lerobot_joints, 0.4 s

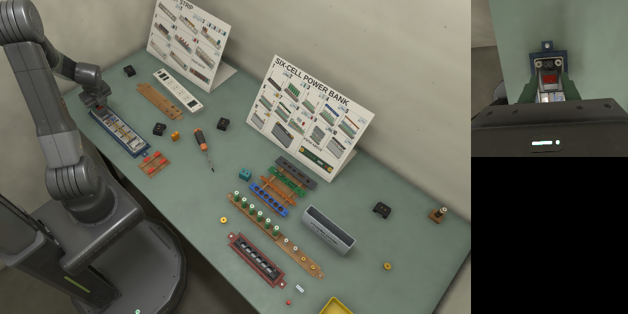R joints -57 38 105 20 25 -50, 321 354 876, 0 27 -96, 100 0 0, 41. Torso joints 471. Base. Camera 31 -693 1944, 39 38 -84, 70 -72 1
{"j1.pos": -57.3, "j2.pos": 38.0, "j3.pos": 104.6, "j4.pos": 20.1, "j5.pos": 25.3, "j6.pos": -50.1, "grip.pos": 37, "t1.pos": 470.9, "forward.pos": 0.0, "left.pos": 0.0, "turn_left.pos": 0.0}

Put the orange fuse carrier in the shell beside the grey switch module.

{"j1.pos": -52.6, "j2.pos": 32.2, "j3.pos": 106.3, "j4.pos": 15.9, "j5.pos": 31.3, "j6.pos": -49.9, "grip.pos": 42, "t1.pos": 470.8, "forward.pos": 0.0, "left.pos": -0.3, "turn_left.pos": 0.0}
